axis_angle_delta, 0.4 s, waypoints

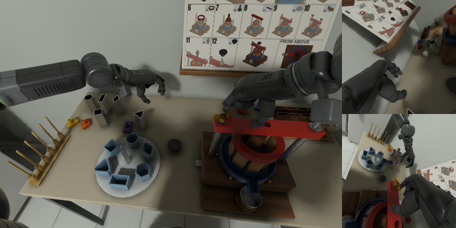R 404 -51 278, 8 -2 -100, 31 95 0, 31, tips 15 17 124, 14 81 125, 6 44 74, -10 41 66, -21 39 59. L 521 231 180, 21 -15 -97, -80 55 -26, 44, tips 15 -17 125, 23 -77 126, 6 -76 125, -10 -41 66, -21 -39 60. Base. Head 18 43. Camera 110 27 578, 64 22 -74, 30 -95 -2

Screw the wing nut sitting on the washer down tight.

right position: -2.8 1.8 0.0; rotation: 0.27 0.96 -0.03 4.6; gripper: 2.8; thumb: 0.0 0.0 0.0; index: 0.1 -0.7 0.0; middle: 0.0 0.0 0.0; ring: 0.0 -0.1 0.0; little: 0.0 0.0 0.0
left position: -0.1 0.0 0.1; gripper: 4.4; thumb: 0.0 0.0 0.0; index: 0.0 0.0 0.0; middle: 0.0 0.0 0.0; ring: 0.0 0.0 0.0; little: 0.0 0.0 0.0
base: 0.0 0.0 0.0
head: -0.1 0.0
